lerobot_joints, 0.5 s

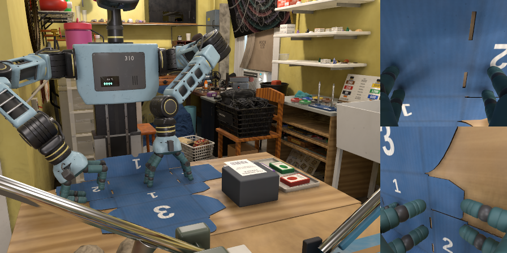R joints 85 40 -106 71 -54 57 -74, 555 -152 911, -1 54 -84, 0 -84 -54, 37, tips 19 -27 111, 19 26 111, -19 27 111, -19 -27 111. L joints 106 16 -130 93 -83 52 162, 490 70 896, 13 0 -99, -1 100 0, 112, tips 19 65 131, 19 -66 130, -19 -64 131, -19 64 131. Torso joints 740. Base. Camera 1384 -198 1290, -91 34 -24, 36 93 -1
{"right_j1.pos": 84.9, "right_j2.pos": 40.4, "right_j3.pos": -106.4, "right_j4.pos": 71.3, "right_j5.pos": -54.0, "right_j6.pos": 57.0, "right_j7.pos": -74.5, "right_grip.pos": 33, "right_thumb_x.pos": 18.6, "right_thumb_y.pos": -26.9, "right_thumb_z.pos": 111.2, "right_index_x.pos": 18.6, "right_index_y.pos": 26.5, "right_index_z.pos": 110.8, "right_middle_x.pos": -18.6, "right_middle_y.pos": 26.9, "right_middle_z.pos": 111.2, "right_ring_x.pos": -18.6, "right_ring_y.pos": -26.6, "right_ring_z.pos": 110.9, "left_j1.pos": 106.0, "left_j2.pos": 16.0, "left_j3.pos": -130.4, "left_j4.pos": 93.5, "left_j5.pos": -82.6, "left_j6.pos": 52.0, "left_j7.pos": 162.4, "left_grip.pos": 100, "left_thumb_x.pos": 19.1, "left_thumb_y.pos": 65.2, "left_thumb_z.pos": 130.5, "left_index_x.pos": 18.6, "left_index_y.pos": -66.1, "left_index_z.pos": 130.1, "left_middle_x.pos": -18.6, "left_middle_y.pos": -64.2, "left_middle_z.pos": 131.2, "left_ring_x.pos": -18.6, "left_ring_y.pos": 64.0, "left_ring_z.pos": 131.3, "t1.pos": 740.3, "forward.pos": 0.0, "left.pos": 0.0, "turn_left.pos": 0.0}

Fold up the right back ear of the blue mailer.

{"right_j1.pos": 84.8, "right_j2.pos": 39.9, "right_j3.pos": -106.5, "right_j4.pos": 70.8, "right_j5.pos": -54.2, "right_j6.pos": 56.7, "right_j7.pos": -74.3, "right_grip.pos": 34, "right_thumb_x.pos": 18.6, "right_thumb_y.pos": -27.3, "right_thumb_z.pos": 111.4, "right_index_x.pos": 18.6, "right_index_y.pos": 26.8, "right_index_z.pos": 111.0, "right_middle_x.pos": -18.6, "right_middle_y.pos": 27.0, "right_middle_z.pos": 111.3, "right_ring_x.pos": -18.6, "right_ring_y.pos": -26.8, "right_ring_z.pos": 111.0, "left_j1.pos": 105.2, "left_j2.pos": 15.4, "left_j3.pos": -131.3, "left_j4.pos": 93.3, "left_j5.pos": -84.0, "left_j6.pos": 51.0, "left_j7.pos": 163.2, "left_grip.pos": 90, "left_thumb_x.pos": 18.7, "left_thumb_y.pos": 55.3, "left_thumb_z.pos": 133.8, "left_index_x.pos": 18.6, "left_index_y.pos": -50.9, "left_index_z.pos": 134.9, "left_middle_x.pos": -18.6, "left_middle_y.pos": -63.6, "left_middle_z.pos": 131.1, "left_ring_x.pos": -18.6, "left_ring_y.pos": 64.4, "left_ring_z.pos": 131.2, "t1.pos": 739.4, "forward.pos": 0.0, "left.pos": 0.0, "turn_left.pos": 0.0}
